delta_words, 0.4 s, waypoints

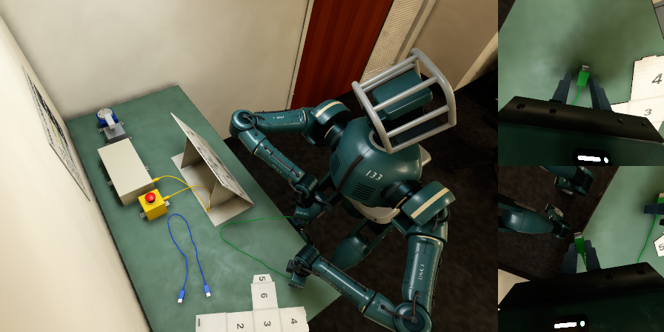R 258 983 531, 11 99 -4, -25 -1 -97, 16. L 232 1077 335, -1 100 0, -35 0 -94, 36. Base. Camera 1089, 5 79 62, 100 -6 0

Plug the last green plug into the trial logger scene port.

R close 16 L up 1 close 36 B500500500
